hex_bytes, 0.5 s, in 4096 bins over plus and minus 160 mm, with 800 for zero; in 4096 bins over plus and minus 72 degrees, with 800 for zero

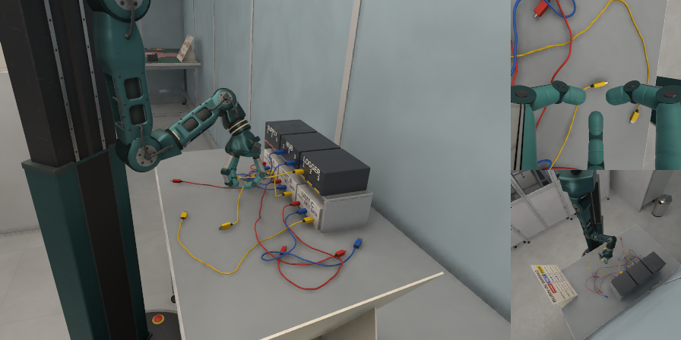R -32 463 863, -9 94 -34, -99 -4 14, 27, tips 0 -22 137, 19 11 136, -19 11 137. Base. Camera 596, 1 42 91, 100 -3 0

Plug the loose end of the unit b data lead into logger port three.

66984ABB55F88E98CED09800800800800800800800800800800800800
